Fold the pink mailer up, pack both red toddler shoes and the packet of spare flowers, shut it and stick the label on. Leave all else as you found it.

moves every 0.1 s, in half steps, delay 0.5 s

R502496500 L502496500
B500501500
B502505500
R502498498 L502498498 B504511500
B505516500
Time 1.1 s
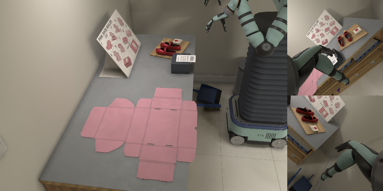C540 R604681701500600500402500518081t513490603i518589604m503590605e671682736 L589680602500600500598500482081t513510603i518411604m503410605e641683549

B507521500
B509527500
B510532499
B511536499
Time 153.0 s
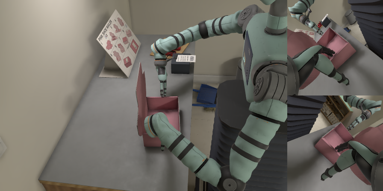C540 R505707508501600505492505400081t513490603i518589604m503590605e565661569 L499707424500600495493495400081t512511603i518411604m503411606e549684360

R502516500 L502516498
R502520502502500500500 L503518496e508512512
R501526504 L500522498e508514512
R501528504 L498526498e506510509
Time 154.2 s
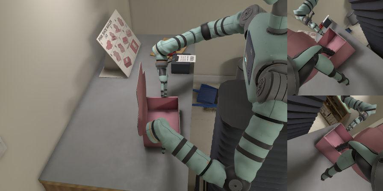C540 R506709509499600501492501400081t513490603i518589604m503591603e567663568 L499710423498600500493500400081t512511603i518410604m502409603e552687362

Rm501497504
hold
Rm501496503 Lm503505504
Rm501496503
hold
Lm504505503
Lm504505503
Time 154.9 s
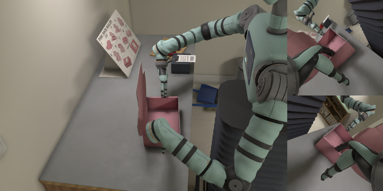C540 R506709509498600500492500400081t513490603i518589604m503591605e567663568 L499709424498600500493500400081t512511603i518411604m503409605e552687362

hold
Rm501496502 Lm504506503
hold
Rm501495502
hold
hold
Lm504507503
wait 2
Rm501495503
hold
Lm503507503
Rm501494503 Lm503508503
R500522502 L500522500
R500514502 L500514500
R500506500 L500506502
R500498500m501494503 L500498502
R500492500 L500494500
L502496500m502505500
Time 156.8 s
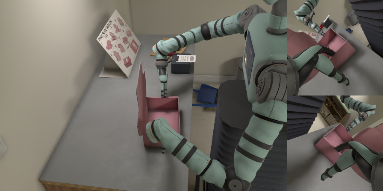C540 R506709509498600500492500400081t513490603i518589604m503590605e567663568 L499709424498600500494500400081t512511603i518411604m503410605e552687362

R504502499 L504500501
R504512499m500498500 L504510501m500502499
R504520501m500499499 L504520499
R504528503m500500499 L503526496m500499500
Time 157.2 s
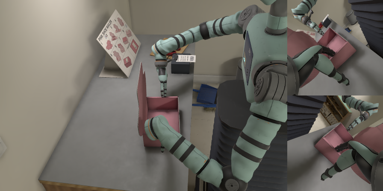C540 R505708509500600503492503400081t513490603i518589604m505588607e566662569 L499708424499600497493497400081t512511603i518411604m506413607e550685361

R502534502m500501500 L500530498m500499501
L500530498m500499502
Rm501501502
Rm501502503 Lm500498503
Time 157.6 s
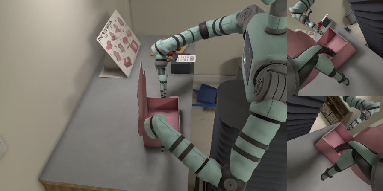C540 R505708508500600504492504400081t513490603i518589604m504587607e565662568 L499708424499600496493496400081t512511603i518411604m506415606e549685361

Rm502502503 Lm500497503
Rm502503503 Lm500496503
Lm500495504
Rm502504503
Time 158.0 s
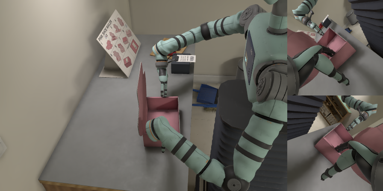C540 R506709508498600501492501400081t513490603i518589604m503587604e566663568 L499709424498600500493499400081t512511603i518411604m504414603e551686362

L496526499m500494503
Rm502505504 Le482476476
Lm501493502e467446450
Rm502506503 Lm500491502e462434447
Le460432455
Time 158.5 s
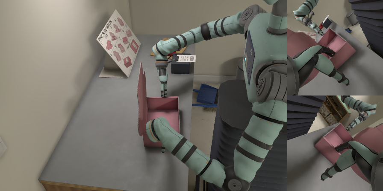C540 R506709508498600501492501400081t513490603i518589604m503587604e567663568 L500709424498600500493500400081t512511603i518411604m503414605e551686362

Rm503507501 Lm500490501e458430465
Rm503508500 Lm500489500e460434476
Rm503509500 Lm500488500
Le487490505
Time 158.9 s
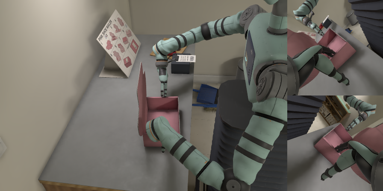C540 R506709508498600500492500400081t513490603i518589604m503587606e567663568 L499709424498600500493500400081t512511603i518411604m504414606e546676352

Rm503509500 Lm499488499
Rm503510499 Lm499487499
hold
L495530503
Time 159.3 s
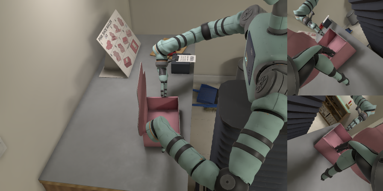C540 R506709508498600500492500400081t513490603i518589604m503587606e567663568 L499709424498600500493500400081t512511603i518411604m504413606e541665346

R498530502511500494500m503511499 L491530504m499486498 B498498503
R495530503 L484530507487504495500 B496496507
R495530505511502494500m502511499 L480530510486506497500 B495494511
R494528507511504494500m502511499 L475528511488506498500m498489499 B493492514
R492520511511504496500 L471518511490506498500m499503500 B492491516
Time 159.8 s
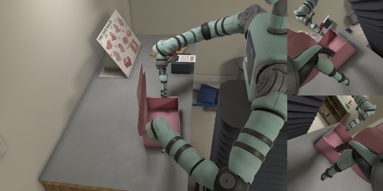C540 R506709508498600501491500400081t513490603i518589604m503588606e567663568 L499709424498600500493500400081t512511603i518411604m504412606e540663345

R492510511508506500500m498494501 L471516511490508500500i500505502m500509501 B491490517
R491504513504508499500i500494503m498491501 L473516511489508502500i499506502m501511501 B490489517
R493504515502506498500i500493503m498492501 L473516511489506502500i499507503m501512501 B491490517
R493504513504506501500i500491503m499495500 L475516511489506502500i499508503m501512502 B492491516
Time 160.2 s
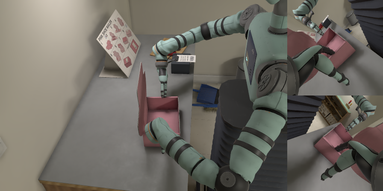C540 R506710508499600501492501400081t513490603i518592603m506597605e566664569 L499710424499600500492499400081t512511603i518408603m503399604e543663348

R492502511504506501500i500490504m499494501 L476516507m501512502 B492492514
R494502511502504498500i501489504 L481518502490504500500i499507502m501512502 B494493512
R496504509i501488504m500493501 L489518502m501513502 B496495508
R496504507502502500500 L494520501m501513502 B498497504
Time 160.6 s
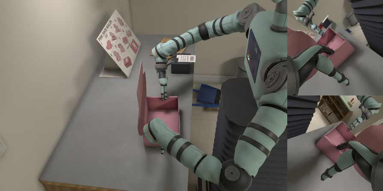C540 R506712508501600504492504400081t513490603i518595602m504594605e564663570 L499711424500600500492500400081t512511603i518407602m503402604e548663354

Ri501487505m500492501 Li500507501m501514502
Ri501486505m500492501 Li500507502
Rm500491501 Li500508502m501514502
Ri501485505 Li500511503
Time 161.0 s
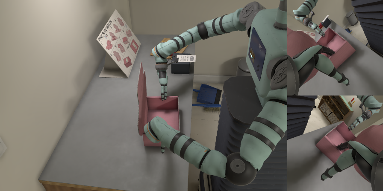C540 R506712508501600505492505400081t513490603i517594602m503594605e563663571 L499710424500600499492499400081t512511603i518410604m503405604e551663358

Rm500491501 Li499512503m501515503
Ri501485505 Li499513503m501515503
Ri501484505 L501520494i499514503m501515503
Rm499491501 Li499513503m501516502
